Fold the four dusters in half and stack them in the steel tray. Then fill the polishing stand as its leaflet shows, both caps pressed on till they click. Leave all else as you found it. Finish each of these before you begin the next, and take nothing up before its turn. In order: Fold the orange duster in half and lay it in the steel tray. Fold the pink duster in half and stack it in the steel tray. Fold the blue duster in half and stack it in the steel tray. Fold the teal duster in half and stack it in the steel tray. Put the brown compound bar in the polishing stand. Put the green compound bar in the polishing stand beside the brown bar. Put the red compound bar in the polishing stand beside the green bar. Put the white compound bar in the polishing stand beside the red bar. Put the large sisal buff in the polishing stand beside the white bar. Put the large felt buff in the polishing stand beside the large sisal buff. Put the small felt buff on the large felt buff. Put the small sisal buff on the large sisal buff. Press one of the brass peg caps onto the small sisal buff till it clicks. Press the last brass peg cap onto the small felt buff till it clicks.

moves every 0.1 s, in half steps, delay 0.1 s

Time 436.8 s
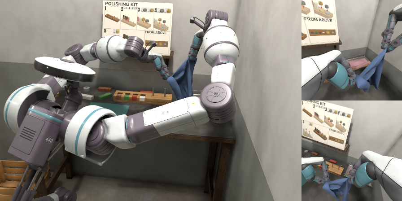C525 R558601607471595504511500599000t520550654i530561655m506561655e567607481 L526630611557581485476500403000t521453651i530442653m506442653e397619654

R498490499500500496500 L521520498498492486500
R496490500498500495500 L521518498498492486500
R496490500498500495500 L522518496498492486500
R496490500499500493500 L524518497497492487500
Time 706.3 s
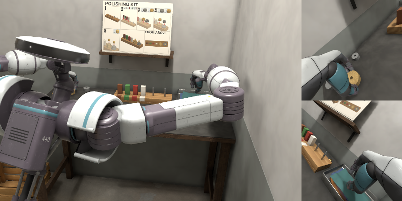C525 R575664652494593537472463588025t521535653i530580655m505581654e580615497 L374685684500600500455500411049t521480654i530410655m506410655e281615580

L525454477499498502500t500494499
L532460474
L540464471500498500500e505482503
L545468469e510480507
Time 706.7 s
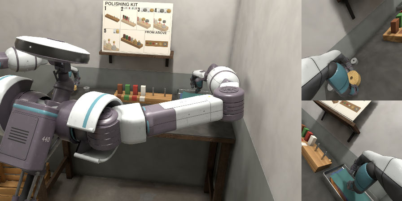C525 R575664651494593537472463588025t521535653i530580655m505581654e580615497 L379676678500600500456500410049t521480653i530410655m506410655e281613579

L550470467e514482512
L556472466500498500500
L560474466
L565474466
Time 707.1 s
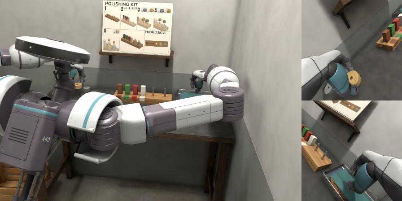C525 R575664651494593537472463588025t521535653i530580655m505581654e580615497 L391669671500600500458500409050t521480653i530410655m506410655e283609581

L567478467497498501500e530476524
L568480468
L571482471500498500500
L570484473
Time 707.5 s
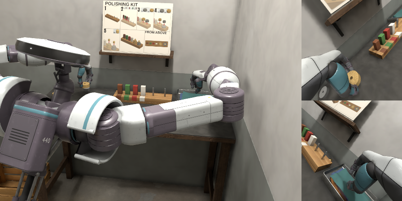C525 R575665651494593537472463588025t521535653i530580655m505581654e581615497 L405664664500600500459499409050t521480653i530410655m506410655e290605586

R500500500 L569490475500498500500e543478531
L569492479e549474532
L570492482500498500500
L568496486
